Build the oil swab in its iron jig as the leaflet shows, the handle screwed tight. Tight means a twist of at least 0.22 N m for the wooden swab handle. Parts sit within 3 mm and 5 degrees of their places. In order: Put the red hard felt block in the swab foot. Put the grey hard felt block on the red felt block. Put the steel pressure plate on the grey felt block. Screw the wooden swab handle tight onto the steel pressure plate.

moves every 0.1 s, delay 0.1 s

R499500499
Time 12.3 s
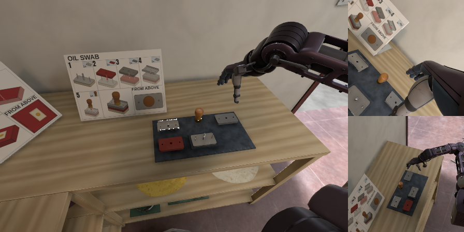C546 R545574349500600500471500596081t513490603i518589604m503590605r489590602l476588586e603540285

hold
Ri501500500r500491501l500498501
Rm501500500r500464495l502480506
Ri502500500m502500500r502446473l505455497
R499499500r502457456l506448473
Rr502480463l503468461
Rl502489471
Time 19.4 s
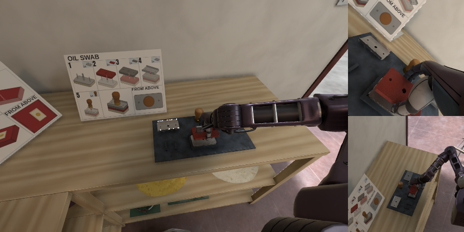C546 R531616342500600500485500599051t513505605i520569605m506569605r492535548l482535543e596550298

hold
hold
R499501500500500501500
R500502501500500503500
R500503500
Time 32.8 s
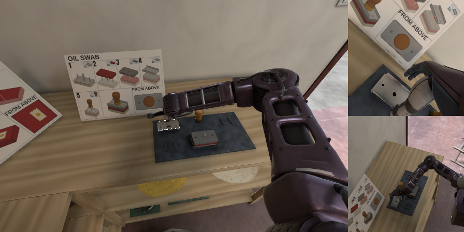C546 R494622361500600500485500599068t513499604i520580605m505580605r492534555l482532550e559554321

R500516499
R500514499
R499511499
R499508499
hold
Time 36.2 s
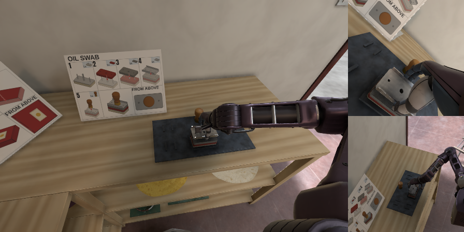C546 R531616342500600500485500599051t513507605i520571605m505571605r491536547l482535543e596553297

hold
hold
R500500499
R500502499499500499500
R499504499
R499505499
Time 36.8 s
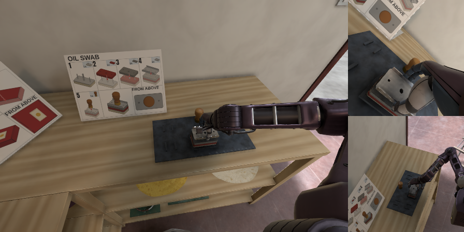C546 R532617342501600500485501599051t513507605i520571605m505571605r491536547l482535542e596553297

R499505499
R499506499
R499506499
R499506499e499500502
R499505500e499500502
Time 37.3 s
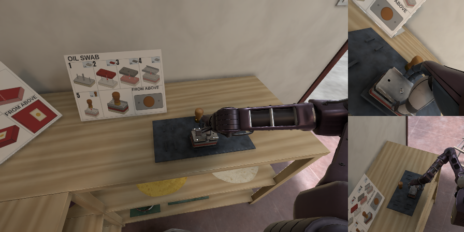C546 R531620341501600499485501599051t513507605i520571605m505571605r491536547l482535542e596554298

R499504500e500501501
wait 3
R499500499t500512499i500494500m500494499
Rt500504500i500498500m500498500
Rt500499500i500501500m500501500
Rt500497500i500503500m500503500
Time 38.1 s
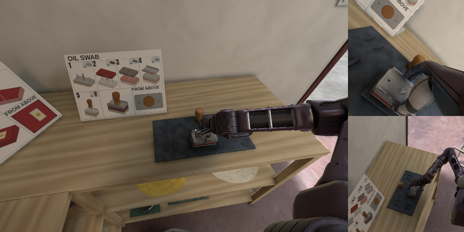C546 R531622342501600499485501599053t513506605i520572605m505572605r491536547l482535542e595554299

Rt500495500i500505500m500505500
Rt500492500i500508500m500508500r500500503l500499503
Rt500495500i500506500m500506500r500499503
Rr500498506l500498505
Rr500500504l500499502
Rr500500503
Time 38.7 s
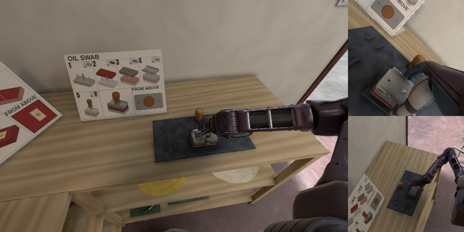C546 R531622341501600499485501599068t513499605i520580605m505580605r491534550l482534546e595554299

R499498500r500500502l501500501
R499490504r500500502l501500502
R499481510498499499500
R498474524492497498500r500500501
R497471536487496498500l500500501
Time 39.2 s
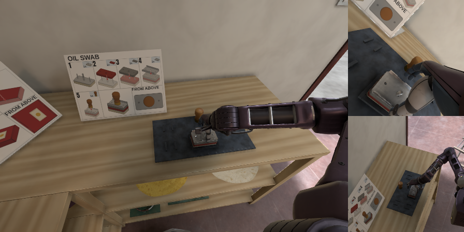C546 R531618343502600498485502599069t513499605i520580605m505580605r491534554l482533549e595552299

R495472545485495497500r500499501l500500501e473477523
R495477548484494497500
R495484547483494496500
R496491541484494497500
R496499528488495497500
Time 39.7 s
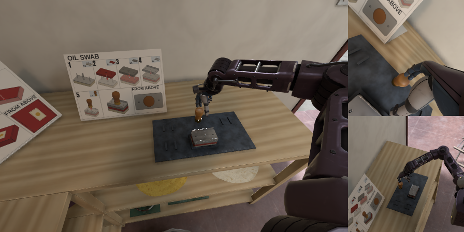C546 R530606364508596472477529593069t513499605i520580605m505580605r491534556l482533550e581543310

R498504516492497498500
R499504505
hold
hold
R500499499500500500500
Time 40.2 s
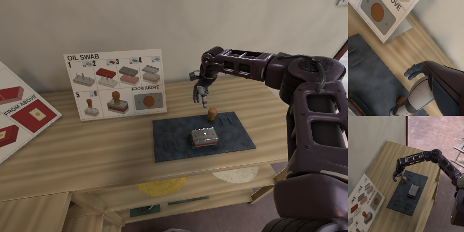C546 R529607372512591460473542587069t513499605i520580605m505580605r491534556l482533550e570544316

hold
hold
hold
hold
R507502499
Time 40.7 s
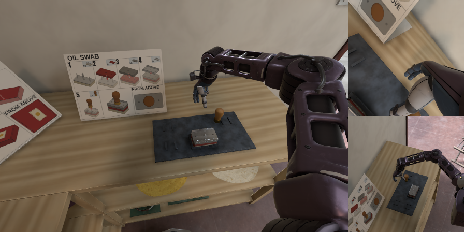C546 R529607372512591460473542587069t513499605i520580605m505580605r491534556l482533550e570544316

R516504498
R526507498
R534509497
R538511497
R536511497
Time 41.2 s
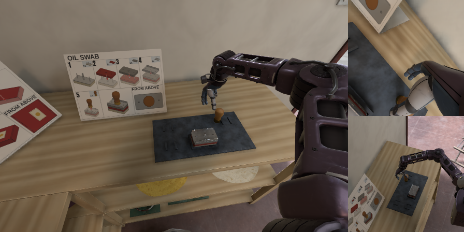C546 R541610372512591460473542587069t513499605i520580605m505580605r491534556l482533550e576546314

R528508498
R519506498
R509509498
R503514499
R500513499e497503503
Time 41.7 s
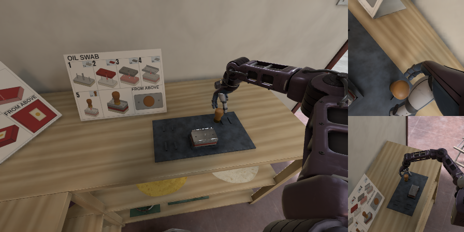C546 R552615371512591460473542587069t513499605i520580605m505580605r491534556l482533550e582550310

R499510499
R499504499
hold
hold
Rt500505500i500494500m500494500
Rt500511500i500488500m500488500
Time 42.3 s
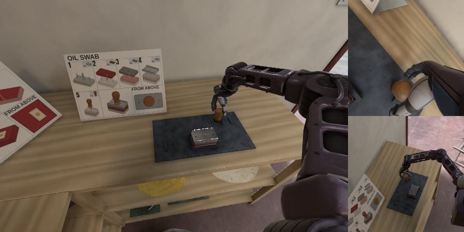C546 R552619371512591460473542587068t513499605i520580605m505580605r491534556l482533550e581551311

Rt500511500i500488500m500488500
Rt500510500i500488500m500488500
Rt500510500i500495500m500495500
Rt500508500i500495500m500495500
Rt500498500i500499500m500499500
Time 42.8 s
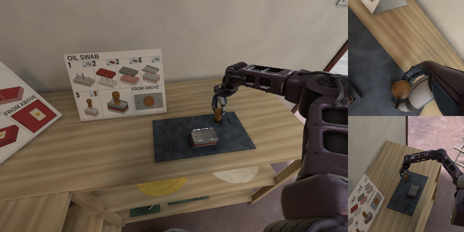C546 R552619371512591460473542587039t513513605i520564605m505565606r491534556l482533550e581551311

Rt500504499i499495499m500494498r500500499
Rt501513497i499492498m500491497r500500497l500500498
Rt501521495i499490498m500490497l501500498
hold
Rt501517497i499491499m500490498r500500498l501501498
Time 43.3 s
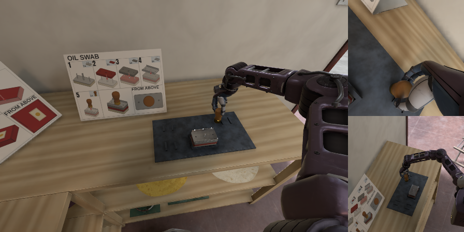C546 R552619371512591460473542587034t513515604i520562605m505563605r492533553l482533548e581551311

R499498498t500513498i499492499m500491498r500500498
R497491496500499500500r500500498l500500498
R493482491500497500500r500500498l500500498
R486475481500493500500t501514498r500500498
R480472471500488500500
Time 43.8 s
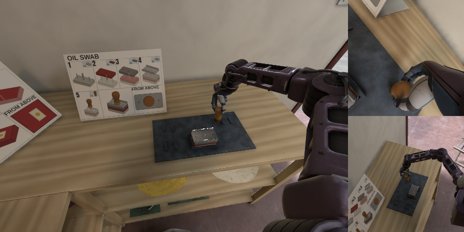C546 R550615369513591460471542586035t513515604i520561605m505562605r492533550l482534545e582549310

R476474465500485500500t502517496i499492498m500490497r500501498l500501498
R474478463500483500500t502519496i499491498
R474483463499483500500m499489497
R474486464499483500500r500501499
R476492467499484500500
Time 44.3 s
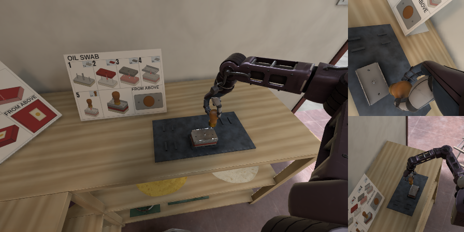C546 R539604352524591466449542575034t513515604i520561605m505562605r492534548l482535543e588544305

R478496470499484500500e499495500
R484501479499487500500
R491504488499491500500
R496504494
hold
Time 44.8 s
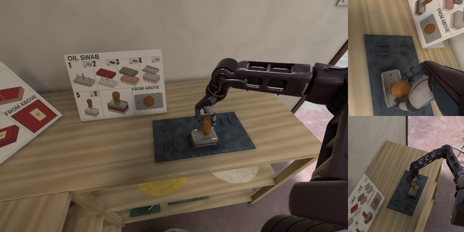C546 R531604342531590471434543562034t513515604i520561605m505562605r492535548l482535543e589543304

Rt500518496m500490497r500501499
hold
hold
R499501499503499503500
R499502499506499506500
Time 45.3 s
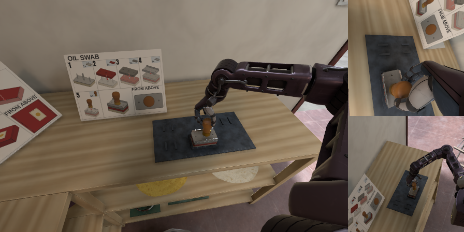C546 R531604341531591471433542562034t513515604i520561605m505562605r492536547l482535543e589543304

R499503499
R500504499
R499505499
R499505499
R499505499
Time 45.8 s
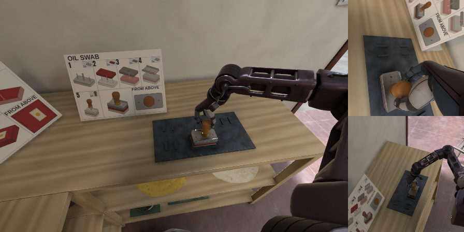C546 R531607342526593476431536563034t513515604i520561605m505562605r492536547l482535543e591545302

R499504499501500500500
R499502499
hold
hold
R500501500500513500500
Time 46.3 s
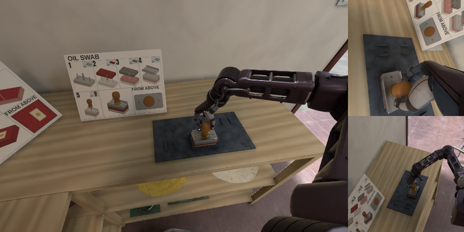C546 R531608342526594476431535563034t513515604i520561605m505562605r492536547l482535543e591546302

R501500501500527500500
R502500501500543500500
R503500501500555500500e498495501
R503500500500562500500
R503500499500563500500e490490507
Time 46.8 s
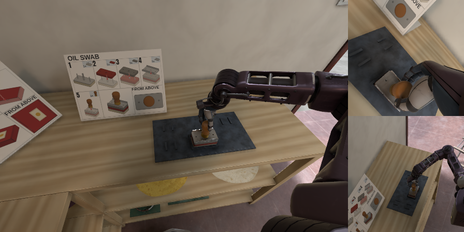C546 R531608342506594465484535592034t512515604i520561605m505562605r492536547l482535543e591545302

R503501499500563500500e486483509
R502501498500563500500e483478510
R502500496499563500500e480476510
R502500495499563500500e477475510
R501500495499563499500e477480510
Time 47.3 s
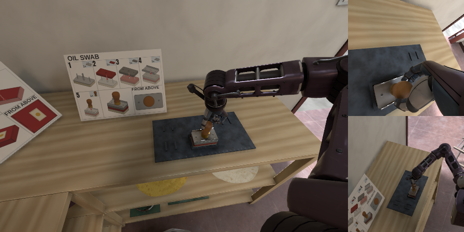C546 R532608342471593479575536555034t512515604i520560605m505562605r492536547l482535543e584537306

R500500495500563499500e482487508
R499500495500563500500e482488507
R498500495500562500500e486491505
R497500495500562500500e491497504
R496500495500563500500e496502503
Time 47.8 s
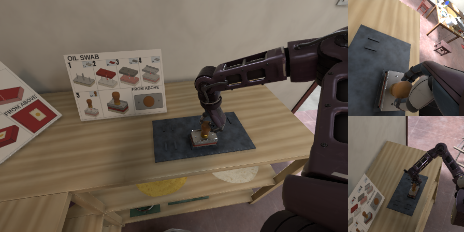C546 R532608341469594516583535458034t512515604i520560605m505562605r492536547l482535543e574529310

R496500496500563501500
R495500497500562501500
R495500498500563500500t502519496m500490497
R495500499500563500500e511509497
R495501500500562500500e517515495
